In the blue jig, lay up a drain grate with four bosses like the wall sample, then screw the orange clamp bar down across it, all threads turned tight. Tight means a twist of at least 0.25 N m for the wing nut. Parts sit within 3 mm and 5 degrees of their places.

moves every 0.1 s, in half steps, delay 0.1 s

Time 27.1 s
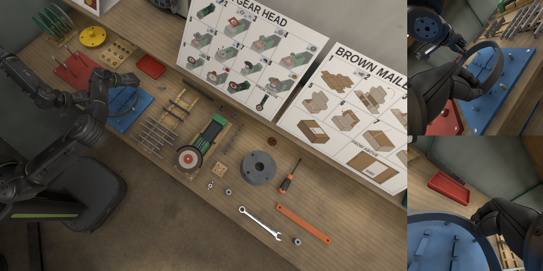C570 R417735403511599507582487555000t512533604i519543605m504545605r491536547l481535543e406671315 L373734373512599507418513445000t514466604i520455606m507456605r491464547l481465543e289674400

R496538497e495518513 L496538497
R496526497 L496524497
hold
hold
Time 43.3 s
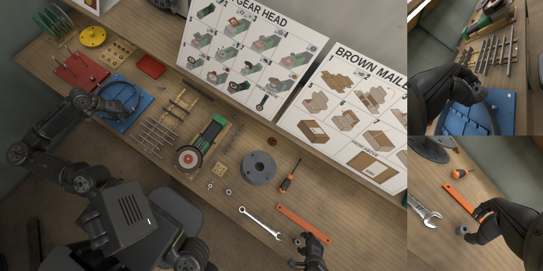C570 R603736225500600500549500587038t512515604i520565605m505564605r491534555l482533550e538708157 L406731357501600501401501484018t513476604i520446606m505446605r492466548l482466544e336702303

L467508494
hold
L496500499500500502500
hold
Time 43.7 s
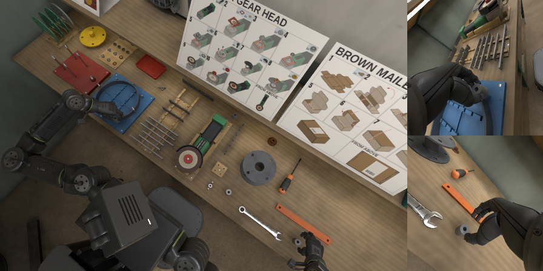C570 R603736225500600500549500587038t512515604i520565605m505564605r491534555l482533550e538708157 L401732356500600500401500485018t513476604i520446606m505446605r492466548l482466544e334701297

hold
L498506500
L498514502502500498500e497492493
L495518503e497490493
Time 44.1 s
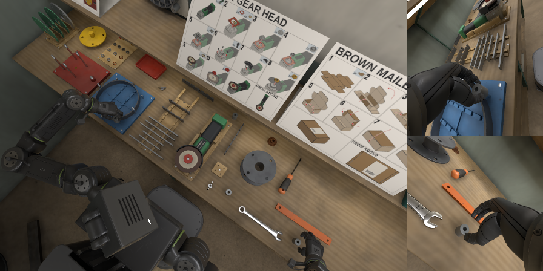C570 R603736225500600500549500587038t512515604i520565605m505564605r491534555l482533550e538708157 L401733356500600500401500485018t513476604i520446606m505446605r492466548l482466544e334701297

L497516504e497486495
L497516504
L500520502
L500530502
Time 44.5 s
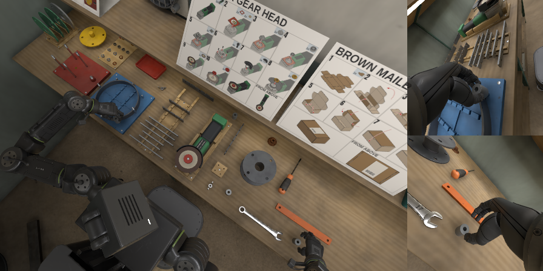C570 R603736225500600500549500587038t512515604i520565605m505564605r491534555l482533550e538708157 L400735357500600501401501485018t513476604i520446606m505446605r492466548l482466544e334699296

L498540500
L498534500
hold
hold
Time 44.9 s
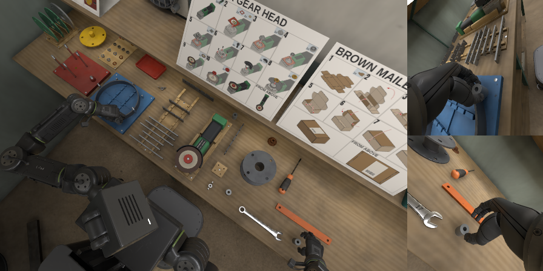C570 R603736225500600500549500587038t512515604i520565605m505564605r491534555l482533550e538708157 L400741357500600501401501485018t513476604i520446606m505446605r492466548l482466544e334699296

hold
hold
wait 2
L500500498
hold
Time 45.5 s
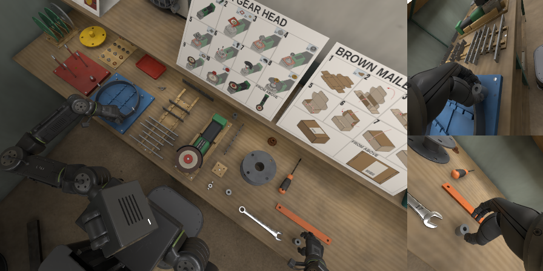C570 R603736225500600500549500587038t512515604i520565605m505564605r491534555l482533550e538708157 L400741357500600501401501485018t513476604i520446606m505446605r492466548l482466544e334699296

hold
L500500500
hold
hold
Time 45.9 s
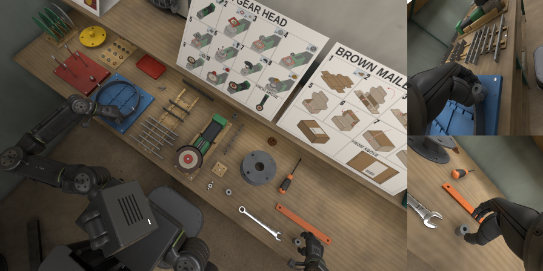C570 R603736225500600500549500587038t512515604i520565605m505564605r491534555l482533550e538708157 L401741357500600501401501485018t512476604i520446606m505446605r492466548l482466544e334699296

Lt501489497i499507498m500504498r500499500
Lt499500500i500501500m500501500r500500499
Lt500501500i500499500m500499500r500501500
Lt500501500i500498500m500498500r500501500
Lt500501500i500497500m500498500
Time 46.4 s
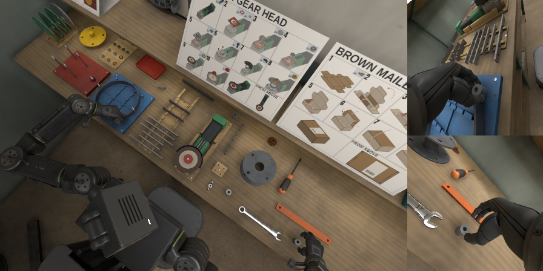C570 R603736225500600500549500587038t512515604i520565605m505564605r491534555l482533550e538708157 L401741357500600501401501485021t512479605i520445606m505446605r492466548l482466544e334699296

Lt500502500i500497500m500497500
Lt501508499i500491499m500492500r500500502l500500502
Lt501507500m500492500r500499504l500501503
Lt500504500r500500504
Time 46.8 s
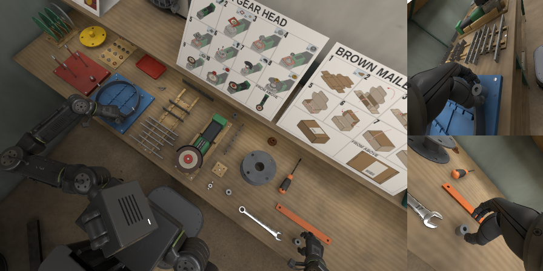C570 R603736225500600500549500587038t512515604i520565605m505564605r491534555l482533550e538708157 L401741357500600501401501485028t512482604i520441606m505441605r492467548l482466544e334699296

Lr500501503l500500504
Lr500500502l500500503
Lr500500502
Ll500500501
Lr500500502
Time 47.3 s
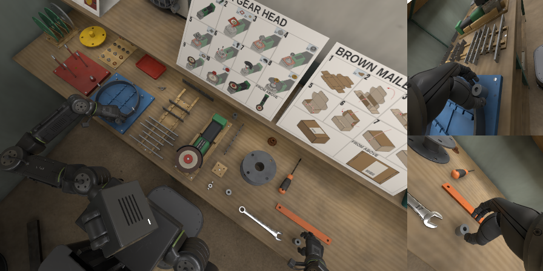C570 R603736225500600500549500587038t512515604i520565605m505564605r491534555l482533550e538708157 L401741357500600501401501485038t512486604i520435605m505436605r492467554l482467549e334699296

L500498500
hold
L500488500t500494500i500505500m500505500
L500468500t500489500i500511500m500511500
L515456497500502500500t500492500i500509500m500508500
L542458494500506498500t501494499i499502500m500502499
